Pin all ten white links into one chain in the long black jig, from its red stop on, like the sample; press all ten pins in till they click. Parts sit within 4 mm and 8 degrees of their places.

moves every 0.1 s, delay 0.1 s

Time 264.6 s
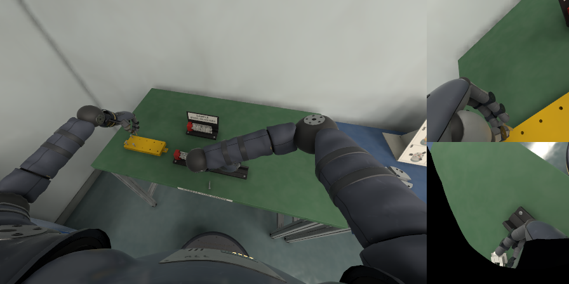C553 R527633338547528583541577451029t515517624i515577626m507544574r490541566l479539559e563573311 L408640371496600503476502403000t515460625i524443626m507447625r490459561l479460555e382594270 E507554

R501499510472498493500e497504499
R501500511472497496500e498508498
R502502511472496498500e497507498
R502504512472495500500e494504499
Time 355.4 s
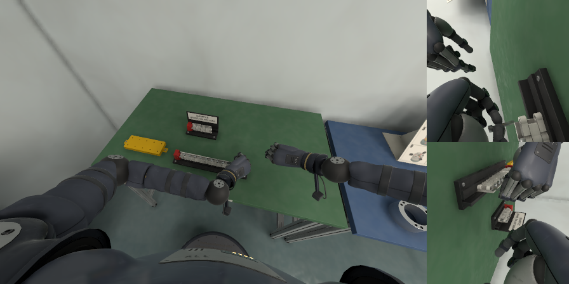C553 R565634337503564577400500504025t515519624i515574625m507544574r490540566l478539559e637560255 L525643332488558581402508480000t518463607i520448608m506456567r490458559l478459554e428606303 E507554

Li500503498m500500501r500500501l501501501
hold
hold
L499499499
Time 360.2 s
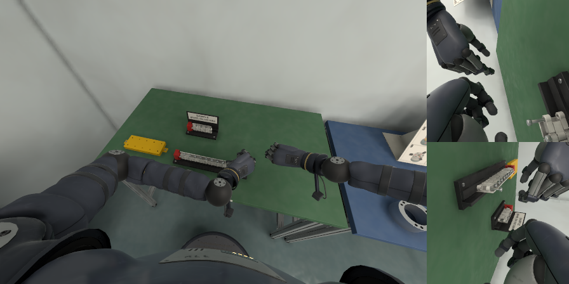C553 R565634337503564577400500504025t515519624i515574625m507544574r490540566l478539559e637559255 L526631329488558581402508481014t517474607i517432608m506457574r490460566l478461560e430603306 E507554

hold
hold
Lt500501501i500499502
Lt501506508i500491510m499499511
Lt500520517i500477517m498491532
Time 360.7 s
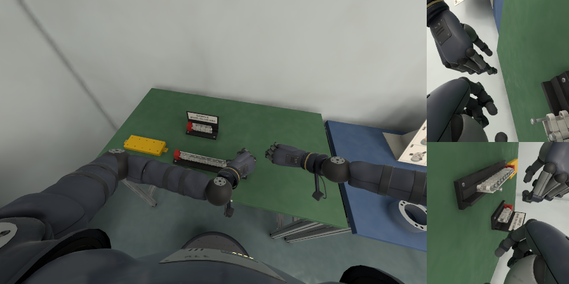C553 R565634337503564577400500504025t515519624i515574625m507544574r490540566l478539559e637559255 L526630329488558581402508480015t517474607i517432610m506457575r490460566l478461560e430602306 E507554

Lt499531516i504468513m499462547
Lt498531508m501440538
Lt498519500i506488500m502454518
Lt498509498i504494499m502472502
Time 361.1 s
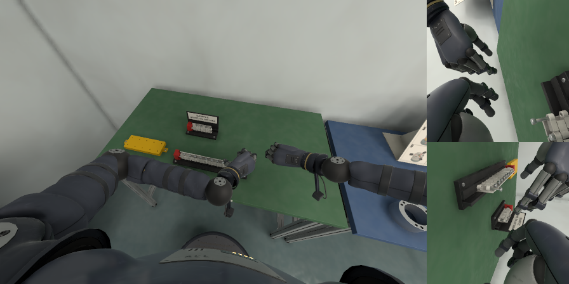C553 R565634337503564577400500504025t515519624i515574625m507544574r490540566l478539559e637559255 L526631329488558581402508480087t516507624i520399625m505412626r490460566l478461560e430602306 E507554

Lt499503499m500489499
hold
Lt500499500i500501500m500501500
L500496500498498500500t500491501i500509501m500511500
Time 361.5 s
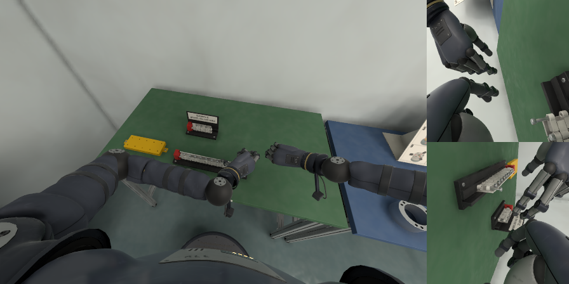C553 R565634337503564577400500504025t515519624i515574625m507544574r490540566l478539559e637559255 L526631329488558581402508480096t515512623i524394624m506394625r490460566l478461560e430602306 E507554

L500490500496494499500t500487501i500513501m500512500
L501490500491489497500t500485501i500513500m500512500
L502496500486483496500t500487500i500511500m500512500
L503500500483479494500t500487500i500512500m500512500
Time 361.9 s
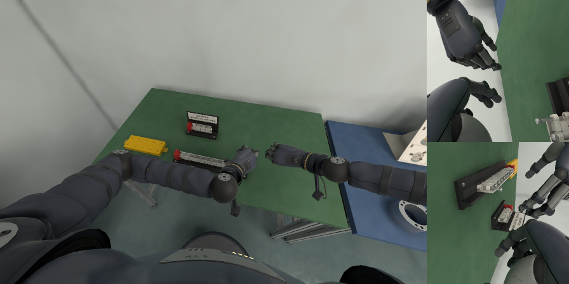C553 R565634337503564577400500504025t515519624i515574625m507544574r490540566l478539559e637559255 L526628328481566573406508468074t515498624i523409625m506408625r490460566l478461560e433603306 E507554

L502503500483477492500t500486500i500512500m500512500
L501503500483477491500t500488500i500512500m500512500e521512490
L500503500484477490500t500490500i500512500m500512500
L500504500485477488500t500491500i500511500m500511500
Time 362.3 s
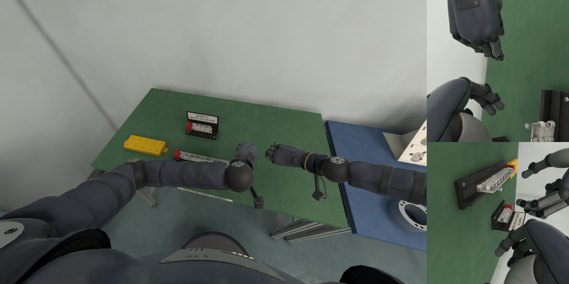C553 R565634337503564577400500504025t515519624i515574625m507544574r490540566l478539559e637559255 L526630327470584545423506437043t515482624i523424625m506424625r490460566l478461560e443609302 E507554

L499504500486477486500t500493500i500505500m500505500
L499504500488477486500t500497500i500503500m500503500
L498504500489477485500t500501500
L498506499491478485500t500496499i500504499m500504499r500500499l501499499
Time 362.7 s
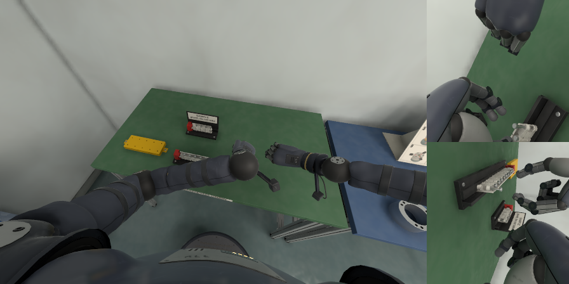C553 R565634337503564577400500504025t515519624i515574625m507544574r490540566l478539559e637559255 L526632326478596517450504414028t515475624i523432625m506432625r490460566l478461560e449615295 E507554

L498507499493481486500t499500500i500501500m501500500r500500501l501500500e500511484
L498509499496485489500t500495499i500502499m500502499r500500499l501500499e497508487
L499512500498491493500t500500501i500499500m500499500r500500501l500500501
L500511500499496496500
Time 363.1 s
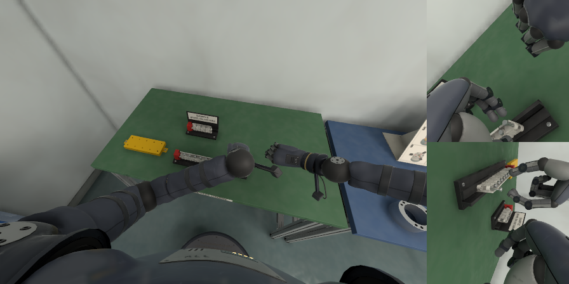C553 R565634337503564577400500504025t515519624i515574625m507544574r490540566l478539559e637559255 L526636325494600504474502403024t515473624i523434625m506434625r490460565l479461559e449620288 E507554

Lm500499501
Lt500501500
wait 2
L499502500
L499505499
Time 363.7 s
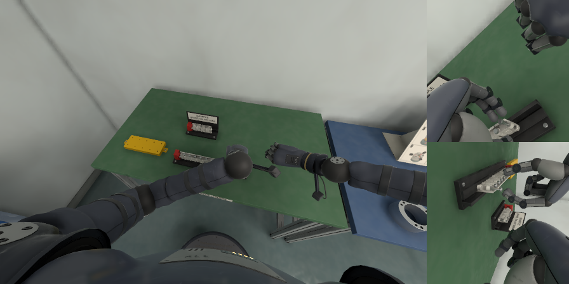C553 R565634337503564577400500504025t515519624i515574625m507544574r490540566l478539559e637560255 L526638325497600503476502403026t515474625i523433625m506433626r490460566l479461560e448621286 E507554

L500508499
L500508500500499500500
L500509500
L500510499m500498501
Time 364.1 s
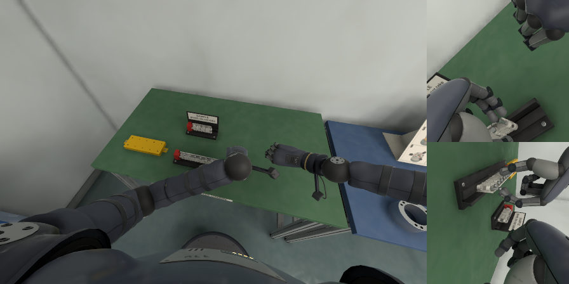C553 R565634337503564577400500504025t515519624i515574625m507544574r490540566l478539559e637560255 L526640325497600503477503403026t515474625i523433625m506434625r490460566l479461560e448622285 E507554

L499511500
L499510500
L499512499m500496503
L499513499m500495503
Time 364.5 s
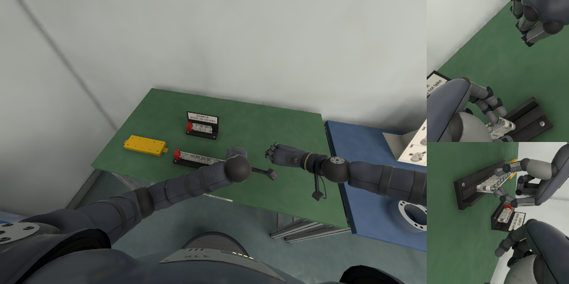C553 R565634337503564577400500504025t515519624i515574625m507544574r490540566l478539559e637560255 L526643326497600504477503403025t515474625i523433625m506436623r490460566l479461560e447622284 E507554

L499513499498500501500m501493504
L499509500
L499504500m501494504
L499499499
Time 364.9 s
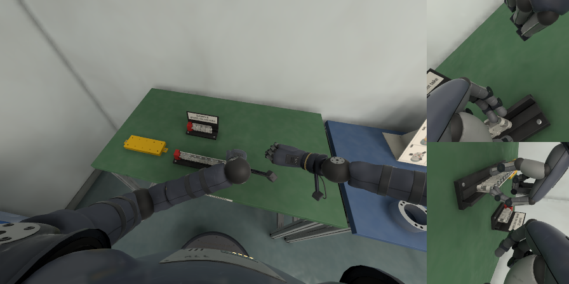C553 R565634337503564577400500504025t515519624i515574625m507544574r490540566l478539559e637560255 L526645326496600504477503403025t515474625i523433625m506435624r490460566l479461560e447623284 E507554

L499493500m500493504
L500486501
L500482501m500499500
L500483499m500503498
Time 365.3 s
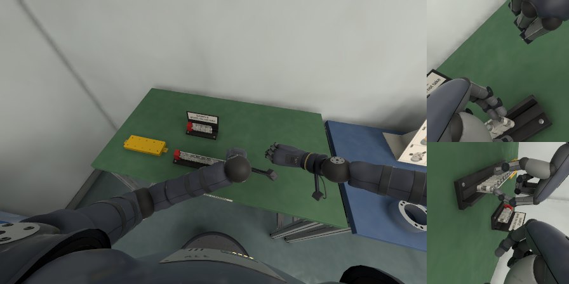C553 R565634337503564577400500504025t515519624i515574625m507544574r490540566l478539559e637559255 L526642325496600503477502403028t515474625i523433625m507428628r490460566l479461560e447622284 E507554

L500489499m500504498
L500495500
Lm500502499
hold
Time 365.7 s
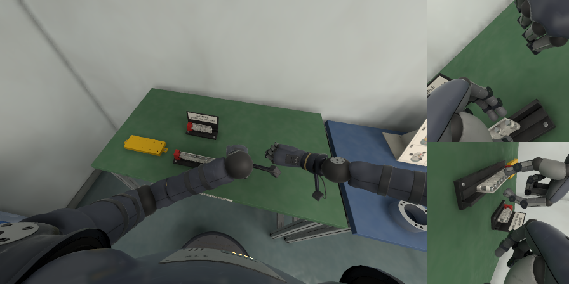C553 R565634337503564577400500504025t515519624i515574625m507544574r490540566l478539559e637559255 L526637325496600503477502403027t515474625i523433625m507432626r490460566l479461560e449622286 E507554

hold
L499495500
L498486501
L490479506e495493511
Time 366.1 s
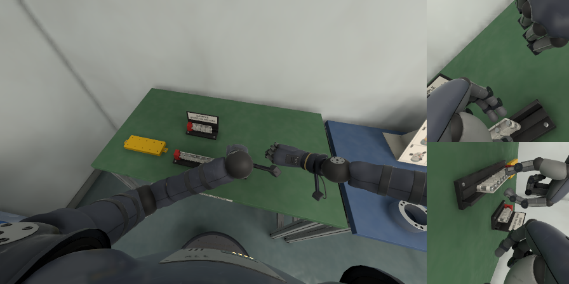C553 R565634337503564577400500504025t515519624i515574625m507544574r490540566l478539559e637559255 L526637325496600503477502403026t515474625i523433625m507433625r490460566l479461560e449621286 E507554

L477478513
L467478518
L463478520
L465480519
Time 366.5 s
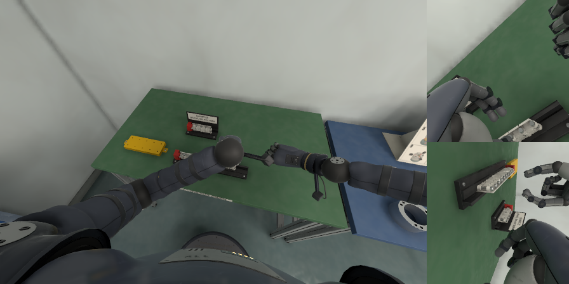C553 R564635337503564577400500504025t515519624i515574625m507544574r490540566l478539559e637560255 L517628330496600503477502403026t515474625i523433625m507433625r490460566l479461560e444619290 E507554

L468484517
L477493513
L489505506
L497509502
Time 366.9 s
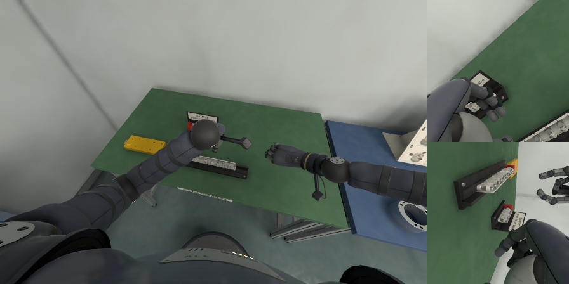C553 R565635337503564577400500504025t515519624i515574625m507544574r490540566l478539559e637560255 L504621337496600503477502403026t515474625i523433625m507433625r490460566l479461560e435616292 E507554

L499505500
hold
hold
hold
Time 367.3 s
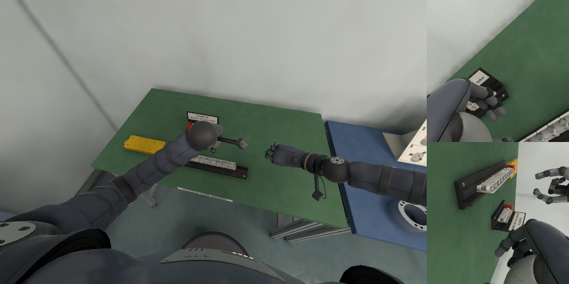C553 R565635337503564577400500504025t515519624i515574625m507544574r490540566l478539559e637560255 L503623338496600503477502403026t515474625i523433625m507433625r490460566l479461560e433617291 E507554

hold
hold
hold
hold
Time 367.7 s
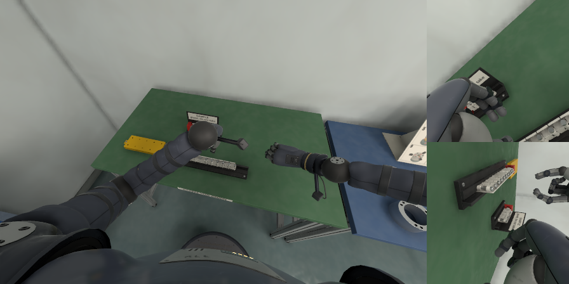C553 R565635337503564577400500504025t515519624i515574625m507544574r490540566l478539559e637560255 L503623338496600503477502403026t515474625i523433625m507433625r490460566l479461560e433617291 E507554

hold
hold
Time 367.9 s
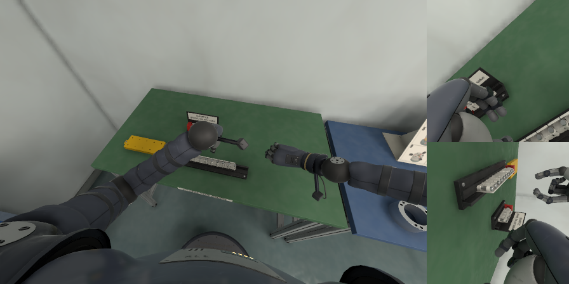C553 R565635337503564577400500504025t515519624i515574625m507544574r490540566l478539559e637560255 L503623338496600503477502403026t515474625i523433625m507433625r490460566l479461560e433617291 E507554

hold
hold
hold
hold
L500500500
done
